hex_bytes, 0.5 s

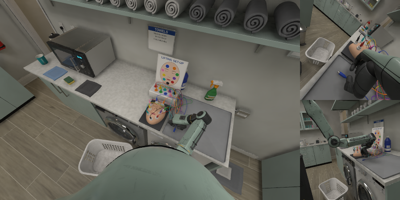R 197 871 405, -1 100 5, -89 -3 46, 7, tips 22 38 129, 24 75 130, 8 53 89, -13 49 80. Base. Camera 912, 0 80 61, 100 0 0

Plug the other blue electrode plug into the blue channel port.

8647F99C47FD80781BF08800800800800800800800800800800800800800800800
